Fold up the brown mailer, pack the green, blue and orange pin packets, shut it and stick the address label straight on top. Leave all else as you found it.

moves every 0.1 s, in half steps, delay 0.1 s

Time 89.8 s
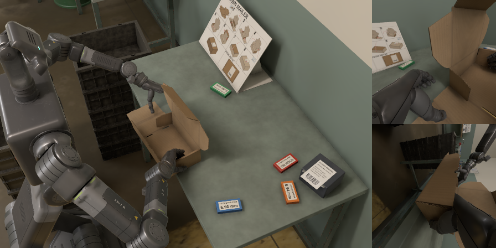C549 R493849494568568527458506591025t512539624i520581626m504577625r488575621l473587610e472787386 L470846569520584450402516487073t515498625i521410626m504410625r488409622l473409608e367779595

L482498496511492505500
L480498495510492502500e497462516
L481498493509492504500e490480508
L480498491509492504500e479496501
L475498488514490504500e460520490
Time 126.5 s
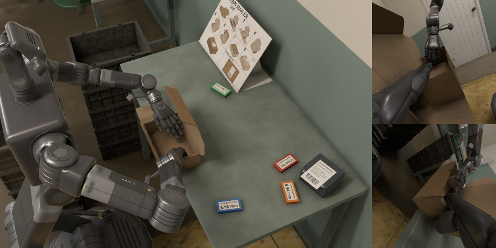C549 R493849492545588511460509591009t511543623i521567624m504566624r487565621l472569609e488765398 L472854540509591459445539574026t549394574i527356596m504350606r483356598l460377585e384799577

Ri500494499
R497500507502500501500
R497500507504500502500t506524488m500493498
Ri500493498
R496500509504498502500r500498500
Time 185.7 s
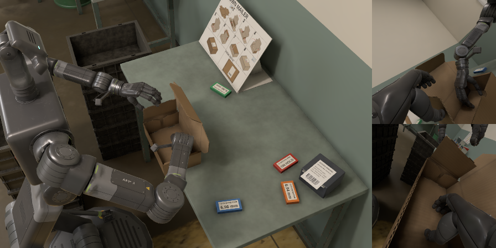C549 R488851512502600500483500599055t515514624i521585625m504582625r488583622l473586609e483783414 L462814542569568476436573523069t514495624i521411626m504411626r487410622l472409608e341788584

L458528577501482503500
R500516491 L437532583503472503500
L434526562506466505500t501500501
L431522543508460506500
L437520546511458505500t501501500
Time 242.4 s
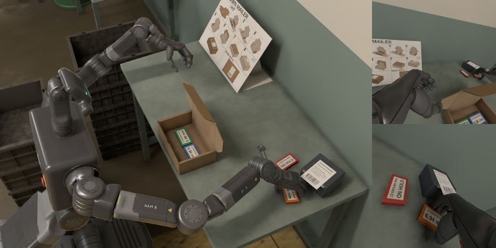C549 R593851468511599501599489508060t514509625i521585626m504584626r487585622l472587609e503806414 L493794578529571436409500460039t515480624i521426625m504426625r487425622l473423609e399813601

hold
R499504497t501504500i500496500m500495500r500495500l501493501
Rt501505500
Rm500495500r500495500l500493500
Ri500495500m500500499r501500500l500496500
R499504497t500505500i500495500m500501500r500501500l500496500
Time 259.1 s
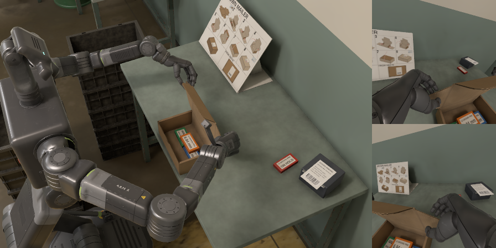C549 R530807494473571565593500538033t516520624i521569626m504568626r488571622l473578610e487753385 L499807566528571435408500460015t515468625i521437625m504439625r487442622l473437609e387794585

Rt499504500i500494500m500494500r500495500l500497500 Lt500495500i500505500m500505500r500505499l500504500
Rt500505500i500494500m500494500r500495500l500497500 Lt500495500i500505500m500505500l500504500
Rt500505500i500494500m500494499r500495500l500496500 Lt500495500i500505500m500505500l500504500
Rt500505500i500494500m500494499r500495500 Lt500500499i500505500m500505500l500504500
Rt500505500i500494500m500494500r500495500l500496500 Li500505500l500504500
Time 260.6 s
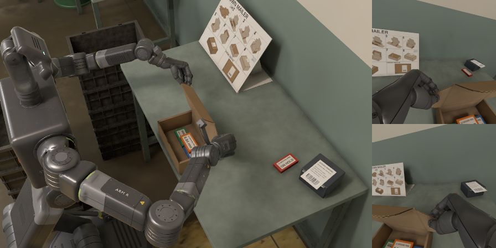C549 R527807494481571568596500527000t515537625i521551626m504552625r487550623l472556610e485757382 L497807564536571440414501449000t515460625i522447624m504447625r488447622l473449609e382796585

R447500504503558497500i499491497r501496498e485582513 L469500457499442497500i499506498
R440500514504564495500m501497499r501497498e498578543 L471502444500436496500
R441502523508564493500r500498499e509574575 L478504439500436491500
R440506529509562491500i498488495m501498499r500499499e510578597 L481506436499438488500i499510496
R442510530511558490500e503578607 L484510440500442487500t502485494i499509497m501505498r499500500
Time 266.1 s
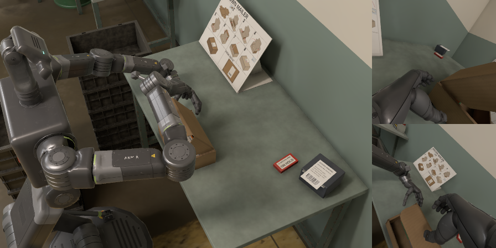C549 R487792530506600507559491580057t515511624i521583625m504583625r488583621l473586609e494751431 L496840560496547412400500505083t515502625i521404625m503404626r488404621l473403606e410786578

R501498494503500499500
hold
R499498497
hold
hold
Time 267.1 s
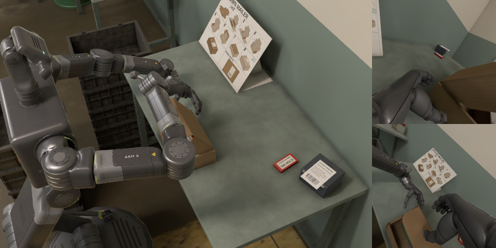C549 R487793531507599508559490580057t515511624i521583625m504583625r488583621l473586609e494752432 L496840560496547412400500504083t515502625i521404625m503404626r488404621l473403606e410786578

hold
R490524493 L504502478
R483548490502500501500 L507506461
R479560488504500500500 L498506462501502498500
R483554490507500494500 L489500477
R488550492510500492500e495536487 L487498490
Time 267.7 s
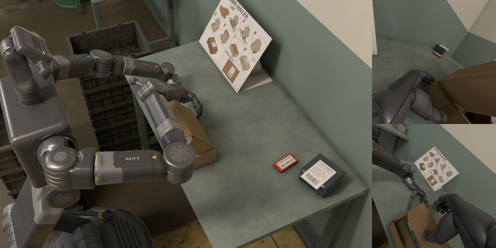C549 R485801530506599509559489580057t515511624i521583625m504583625r488583621l473586609e494757431 L497842555496547412400500505083t515502625i521404625m503404626r488404621l473403606e409788578

R492546494514500489500 L494496495
R494548493519500487500t499500500
R495552491523500484500
R497556492523500484500t500502500
R501554494520500485500e483556475
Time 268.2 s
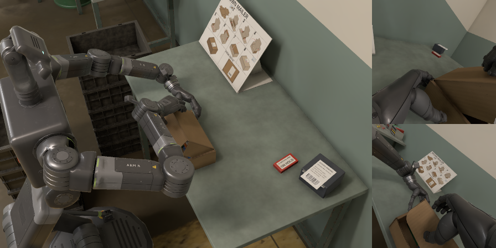C549 R483813529516596522557472577059t515509624i521583625m504583625r488583621l473586609e492769426 L496842554496547412400501505083t515502625i521404625m503404626r488404621l473403606e407788579

R510544498517500486500
R519536502517500486500t499503500
R516530503513502491500t499504500
R509526500t498505500
R501520498
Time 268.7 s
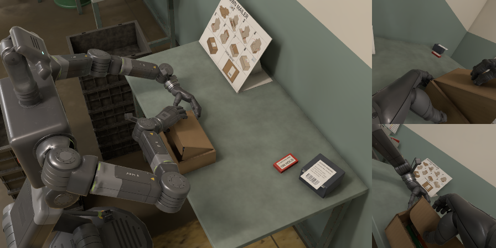C549 R485824529526590536554456572060t516508624i521583625m504583625r488583621l473586609e488780421 L496841554496547412400501505083t515502625i521404625m503404626r488404621l473403606e407788579

R497518497498500499500i500499501
R498506495485500508500t498505500i500498501
R501494494474500519500e522450524
R491502491470500521500t499505500m500499500r500496500l500495500
R479520488470500521500t499508500i500493500m500497500r500495500
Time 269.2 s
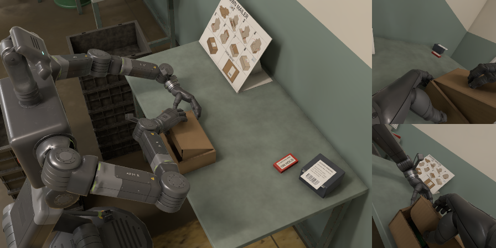C549 R484826529521593529556464575061t516509624i521587625m504584625r488583621l473586609e489779423 L496841554496547412400501505083t515502625i521404625m503404626r488404621l473403606e407788579

R468528483471500520500
R462520482474498519500i500493500
R462514482479498517500t500507500i500494500m500496500r500503500l500502500
R465512486483500514500t500495500i500499500m500501500r500505500l500503500
R477510492487500509500m500501500
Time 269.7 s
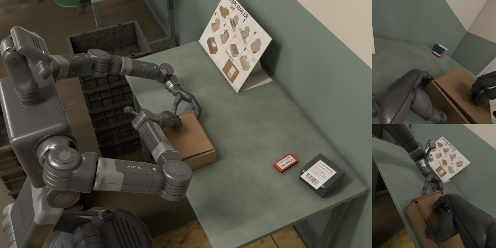C549 R476831525505600508560491580050t515517624i521582626m504582625r488579621l473581609e490774428 L496841554496547412400501505083t515502625i521404625m503404626r488404621l473403606e407788579

R489510495490500507500i500501500m500502500l500503500
Ri500501500
hold
hold
Rm500499501
hold
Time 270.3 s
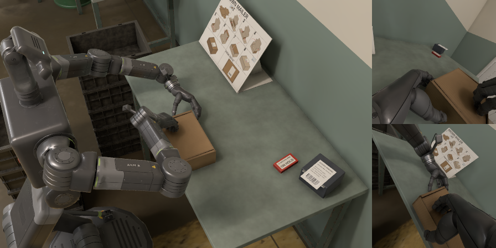C549 R473833523500600501560499580057t515511624i521583626m504584625r488584621l472585609e490774431 L496841554496547412400501505083t515502625i521404625m503404626r488404621l473403606e407788579

L499498497
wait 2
R502454490t500505500i500495500m500494500r500494500l500494500e511466494 L500486533t500496500i500505500m501504500r500505500l500504502
R513412477t500511500i500489500m500489500r500489500l500488500 L496474566501498503500
R544418452514500493500t500512500i500488500m500487500r500488500l500488500 L478456571i500505500m500504500r500506500l500504502
R572462425526500486500t500503500i500499500m500499500r500495500l500496500 L454446551t500497500i500505500m500505500r500505500l500504501
R589486409534500483500t500508498i500496499m500498499r500496500l500497500 L438436538t500497500i500505500m500505500r500505500l500504501
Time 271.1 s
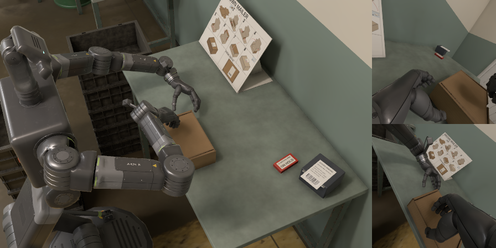C549 R477821519502600504560496580040t515520625i521574626m504574626r488574621l472575609e492767424 L494837564496547412400499504075t515499625i521409625m504408626r488409621l473407608e408785581

R592490406537500482500t500502500i500497500m500498500l500499500e471504339 L438436529t500497500i500505500m500505500r500505500l500506501
R591492408537500482500t500503499m500496499e457502350 L460458519t500497500i500505500m500505500r500505500l499502500
R592494411534500483500t501507499i500494499m500496499e446504365 Lt500497500i500505500m500505500r500505500l499500499
R594496411534502483500t500501500i500499500m500499500e438510381 L498496499498502499500t500497500i500505500m500505500r500505500l499497498
R593494413536502484500t500505499i500497499m500499500 Lt500497500i500505500m500505500r500505500l499497498
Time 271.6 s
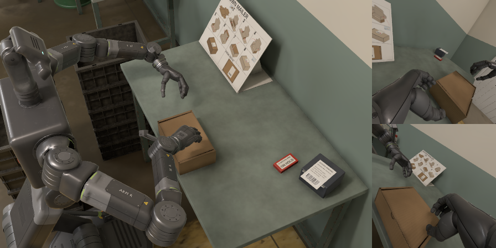C549 R500818498517593533557463574030t515525624i521569625m504570625r488570621l472573609e484768386 L483826571496547412400499504064t515495625i521417625m504416626r488416621l473417611e393778592

R584496418534500483500t499496501i500502501m500500501 Lt500497500i500505500m500506500r500505500l499497498
R577494425530500483500 Lt500496500i500505500m500506500r500505500l499493498
R566496434526500486500 L498498499t500496500i500505500m500506500r500505500l499492498
R558496446523500489500i500501500 Lt500496500i500505500m500506500r500505500
R551500453519500491500 Lt500495500i500505500m500506500r500505500
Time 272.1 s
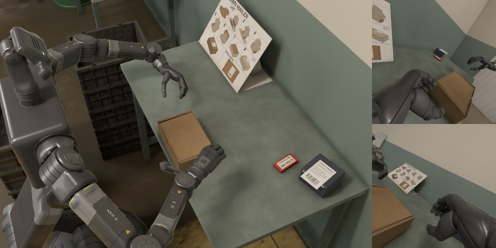C549 R522817479529577557549437560030t515525624i521569626m504570625r488570621l472573609e468776367 L484826571496547412400500505051t515490625i521424625m504424626r488424621l473414610e393779592

R550498455519502491500 Lt500495500i500505500m500506500r500505500
R562498443523502489500 Lt500495500i500505500m500506500r500505500
R581496425531502486500 Lt500495500i500505500m500506500r500505500
R591496412534502483500 Lt500495500i500505500m500506500r500505500
R591494414537502482500 Lt500495500i500505500m500506500r500505500
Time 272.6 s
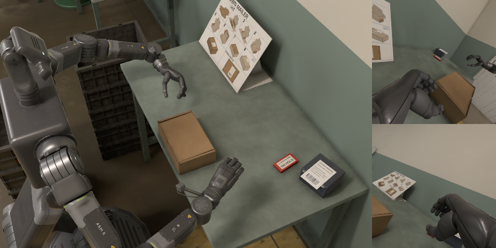C549 R538816465535562571543422546031t515524624i521570626m504570625r488570621l472573609e453799371 L484826571496547412400500505036t515483625i521432625m504433626r488432621l473410609e393779592

R565494440526502486500 Lt500495500i500505500m500506500r500505500
R528496473514502493500 Lt500494500i500505500m500506500r500505500
R504494495 Lt500494500i500505500m500506500r500505500
Lt500494500i500506500m500506500r500505500
Lt500494500i500506500m500506500r500505500
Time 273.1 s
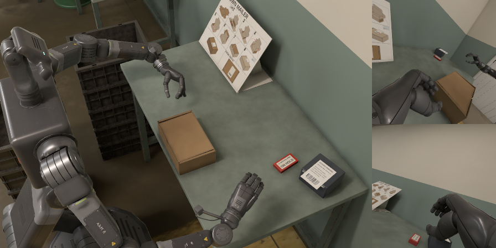C549 R552815453541544580536412530031t515524624i521570626m504570625r488570621l472573609e453808383 L484826571496547412400500505019t515475625i521439626m504442626r488439621l472410609e393779592

Lt500494500i500506500m500505500r500505500
Lt500494499i500506499m500504499r500505500
R500498500 L500498500t500494499i500505499m500502499r500505500
L499498502t500495500i500503500r500504500
hold
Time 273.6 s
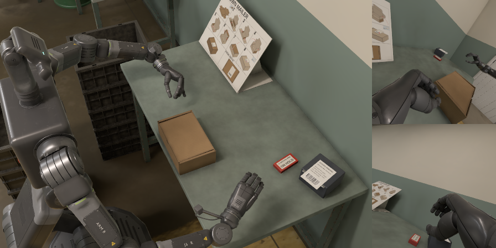C549 R552815453541544580536412530031t515524624i521570626m504570625r488570621l472573609e453808383 L484826571496547412400500505002t516466624i521449625m504450625r488447622l472410609e394779592

Lt499497500i500501500
Lt499495500
Lt500495500
Lt500495500 B501499500
Lt500497499i500502500 B509496500
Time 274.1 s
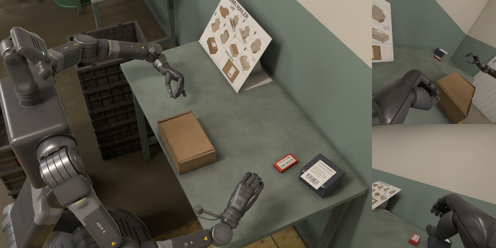C549 R552815453541544580536412530031t515524624i521570626m504570625r488570621l472573609e453808383 L484826571496547412400500505000t515461625i521449625m504450625r488449622l472410609e394779592

Lt501493497i500505498m500502499 B521490499
Lt501487495i499508497m500503499 B533483499
Lt501490497i499506498 B543478499
Lt501497499i499502499m500501500 B550475498
L503500499i500503499 B553473498
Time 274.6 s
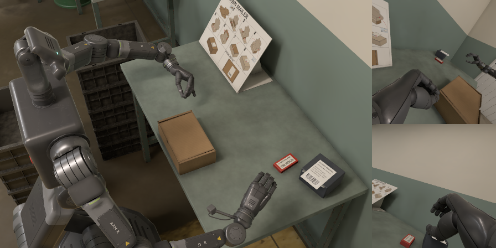C549 R566814453541544580536412530031t515524624i521570626m504570625r488570621l472573609e468808383 L498826570496547412400500505000t514458624i521449626m504451625r488449622l472410609e409779591

Lm500500499 B552473498
R496496500 L496498500t501496499 B548475499
B542479499
B532484499
Lm500501500 B520490499
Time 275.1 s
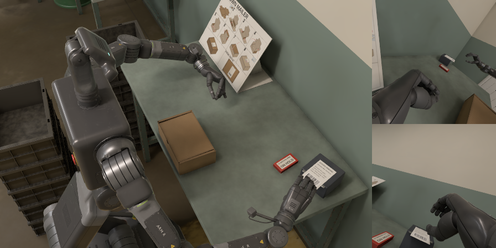C549 R599816450541544580537412530031t515524624i521570626m504570625r488570621l472573609e501808380 L532826568495547412400500506000t515459624i521449626m504450624r488449622l472410609e443779590

Lt500497499 B508496500
hold
hold
hold
Lt501496499
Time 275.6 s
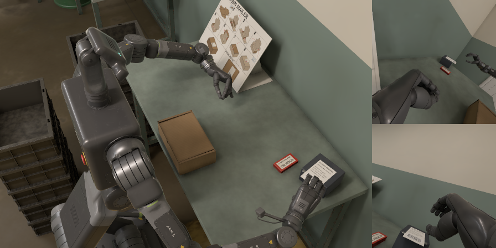C549 R601814450542544580536412530031t515524624i521570626m504570625r488570621l472573609e503808380 L535826568495547412400500506000t514459624i521449626m504450625r488449622l472410609e445779590

hold
hold
hold
hold
hold
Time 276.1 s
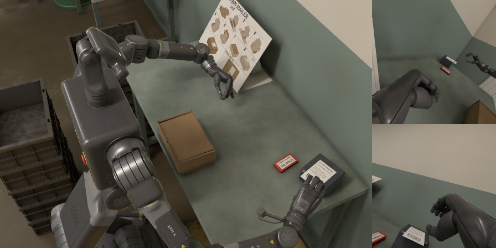C549 R602815450542544580536412530031t515524624i521570626m504570625r488570621l472573609e503808380 L536826568495547412400500506000t515459624i521449626m504450625r488449622l472410609e446779590

hold
R503536508 Lt501497499
R505572518
R506594525
R507584523
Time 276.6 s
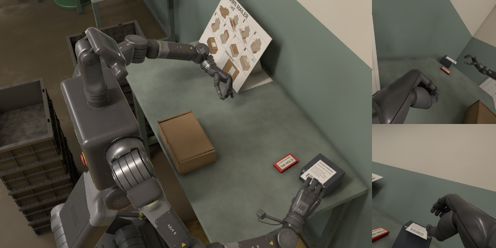C549 R603822452542544580537412530031t515524624i521570626m504570625r488570621l472573609e504810385 L535826568495547412400500506000t515459624i521449626m504450625r488449622l472410609e446779590

R504554515498500499500
R500520504
hold
hold
hold
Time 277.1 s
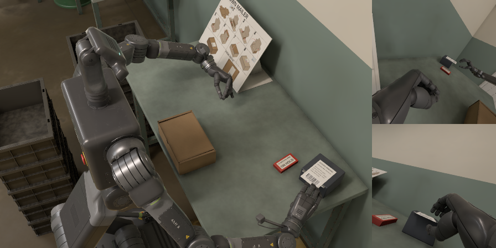C549 R604834455542544579536412530031t515524624i521570626m504570625r488570621l472573609e507812393 L535826568495547412400500506000t515459624i521449626m504450625r488449622l472410609e446779590

hold
R512504521 Lt501496499
R523508541500498500500
R526508549
R519506540 Lt501497499
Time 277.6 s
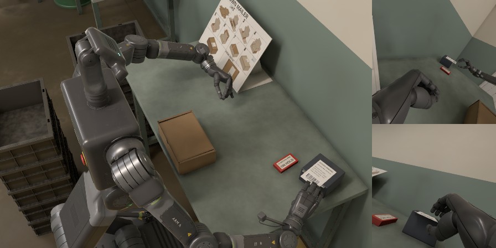C549 R607836460541544580536412530031t515524624i521570626m504570625r488570621l472573609e512810400 L535826568495547412400500506000t515459624i521449626m504450625r488449622l472410609e446779590

R515502531
R511500525
R506498516
hold
hold
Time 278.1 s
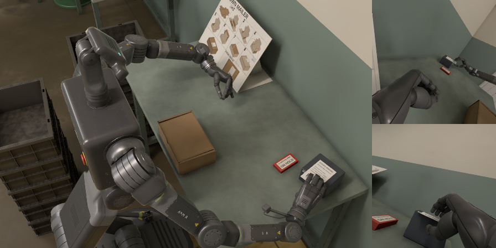C549 R610836467541544580536412530031t515524624i521570626m504570625r488570621l472573609e515809405 L535826568495547412400500506000t515459624i521449626m504450625r488449622l472410609e445779590

hold
R499498497
Rt500502500i500497500m500497500r500498500l500497500
Rt500505500i500495500m500495500r500495500l500495500
Ri500495500m500495500l500495500
Rt500504500i500494500m500495500r500495500l500495500
Rt500504500i500494500m500495500r500495500l500495500
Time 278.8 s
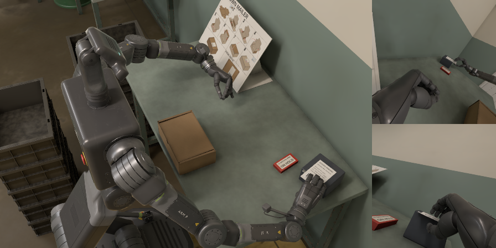C549 R611837467541544580536412531022t515528624i521565626m504565625r488566621l472568609e515809406 L535826568495547412400500506000t515459624i521449626m504450625r488449622l472410609e445779590

Ri500494500m500495500l500495500
Rt500504500i500494500m500494500r500495500l500495500
Rt500504500i500494500m500494500r500495500l500495500
Rt500504500i500494500m500497500r500495500l500495500
Rt500504500i500494499m500500499r500495500l500495500
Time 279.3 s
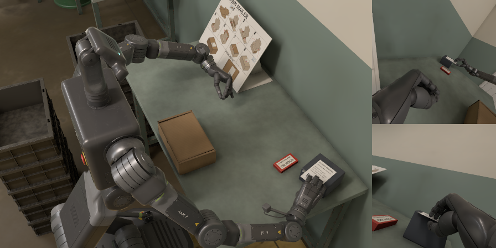C549 R611836467541544580536412530009t515534624i521556626m504558626r488559622l472560609e515809406 L535826568495547412400500506000t515459624i521449626m504450625r488449622l472410609e446779590

Rt500504500i500495499r500501500l500495500
Rt500504500i500499499r500501500l500495500 Lt501496499
Rt500504500
Rt500504500
Rt500505500i500499500 Lt500497499
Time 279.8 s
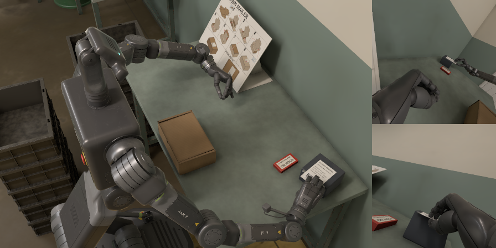C549 R611836467541544580536412531003t515539624i521555626m504559625r488559622l472553609e515809406 L535826568495547412400500506000t515459624i521449626m504450625r488449622l472410609e446779590

Rt500505498i499496499m500498500r500498499
Rt501511495i499492497m501496499r500497499
Rt502515493i499488495m501495498r500496498
hold
Rm500495498l501499500 Lt501496499
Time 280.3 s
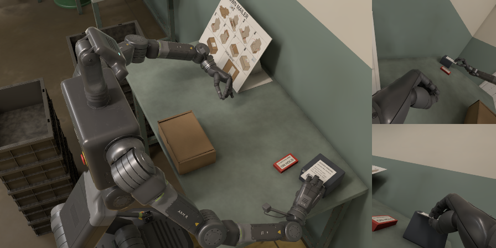C549 R611836467541544580536412530000t515542623i521554625m504558625r487558621l472553609e515809406 L535826568495547412400500506000t514459624i521449626m504450625r488449622l472410609e446779590

hold
hold
R494490495500500500500r500498500l500499499
R490480493
R485472489
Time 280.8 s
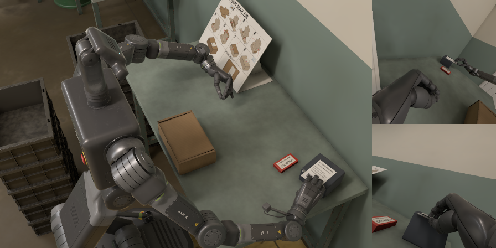C549 R610835467541544580535412531000t515543623i521553625m504556625r487557621l472552609e514809404 L536826568495547412400500506000t515459624i521449626m504450625r488449622l472410609e446779590

R484464486
R484452486t501506498i499493497m500499499l501501501 Lt501497499
R482442485
R481436485
R481434485m500498499l500499500
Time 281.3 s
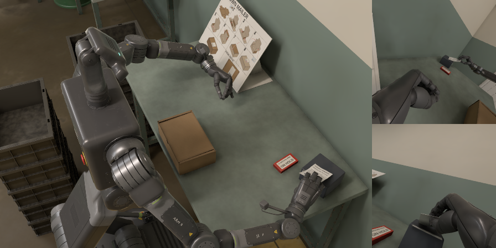C549 R607824463541544580536412531000t515543623i521553625m504557624r487556621l473553609e510810395 L535826568495547412400500506000t515459624i521449626m504450625r488449622l472410609e445779590

R473436492
R462444507501502498500e472502465
R440458541501506498500e456518480
R422472570502512501500e447530496
R408480586502514501500e445534506
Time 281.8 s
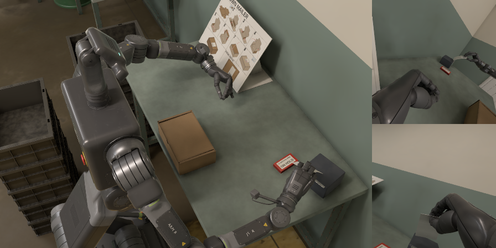C549 R597811467544544578536412529000t515543623i521553625m504557624r487556621l473552609e503810385 L536826568495547412400500506000t515459624i521449626m504450625r488449622l472410609e446779590

R408478588500514500500e450532514
R408478586501512498500t502508497i500492497r500499500
R408478588501512498500t502510497i500491497m500497499
R408480588500514500500t502508497i500492497
R408478586500514500500t502507498
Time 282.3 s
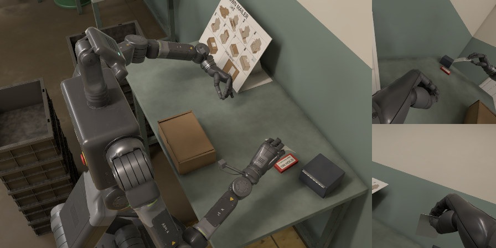C549 R574807489553544573540412525000t515543623i521553625m504557624r487555621l473552609e491818389 L535826568495547412400500506000t515459624i521449626m504450625r488449622l472410609e446779590

R409478584500514500500t502509497r500499500
R408480586500514500500t501507498m500498499
R408480586500514500500t501506498i499493497
R415480582501512498500e437524590
R445486550
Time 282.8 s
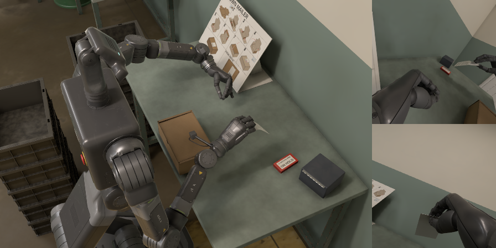C549 R551802511562544565543412519000t515543623i522553625m504557625r487555621l473552609e478827407 L535826568495547412400500506000t515459624i521449626m504450625r488449622l472410609e446779590

R479492517500502500500
R499498497t502508497i499492497r500499500
Rt502507498i499493498
hold
Ri499493497
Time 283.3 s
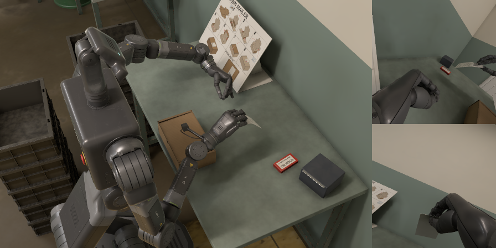C549 R547801516563544564543412519000t515543623i521553625m504556624r487554621l473552609e473828414 L535826568495547412400500506000t515459624i521449626m504450625r488449622l472410609e446779590

hold
B493503500
B482509500
B469516501
R486494498501500498500 B458522501
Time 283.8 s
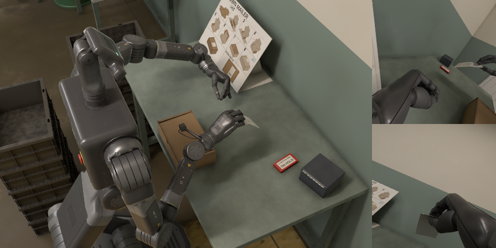C549 R540801516563544564543412519000t515543624i521553625m504557624r487554621l473552609e465828414 L529827568495547412400499506000t515459624i521449626m504450625r488449622l472410609e437779590

B451525502
B447527502
B448527501
B451525501
B457522501
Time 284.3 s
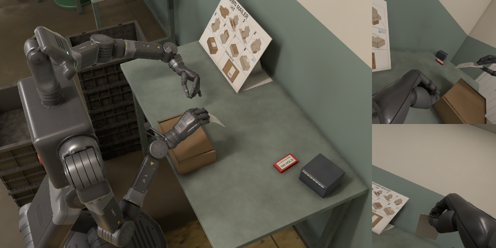C549 R509800518563544564542411519000t515543624i521553625m504557624r487554621l473552609e440828415 L498826571496547412400500505000t515459624i521449626m504450625r488449622l472410609e412779591

B467517501
B479511500
B491504500
hold
hold
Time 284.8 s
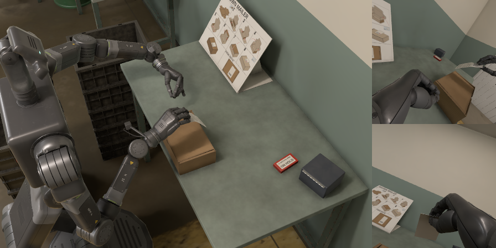C549 R496801519563544564543411519000t515543624i521553625m504557624r487554621l473552609e423828416 L484826571496547412400500505000t515459624i521449626m504450625r488449622l472410609e395779592

hold
hold
hold
hold
hold
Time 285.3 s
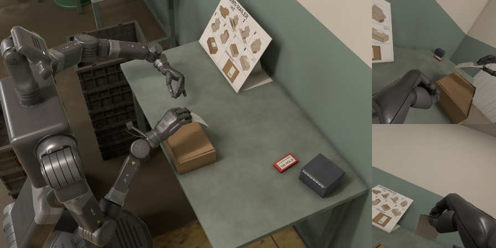C549 R496801519563544565543411519000t515543624i521553625m504557624r487554621l473552609e423828416 L484826571496547412400500505000t515459624i521449626m504450625r488449622l472410609e395779592

hold
hold
hold
R487522499e487500494 L511492476517508482500
R478546499e478502485 L523488455534518460500
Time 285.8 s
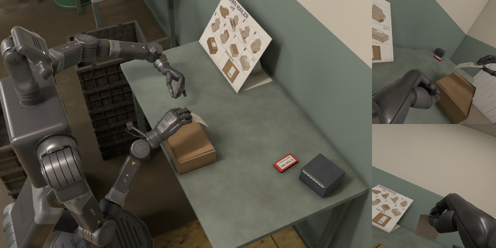C549 R496801519563544565543411519000t515543624i521553625m504557624r487554621l473552609e423828416 L485826571496548412400501505000t515459624i521449626m504450625r488449622l472410609e395779592

R478560494e483500479 L529484443542522451500
R485560493e501498474 L529486443543522449500
R488558492e513496471 L530486445543522449500
R488554492t501506498i499492497r500499500e519494473 L528488445543522449500
R483550490e509496476 L528488445543522449500
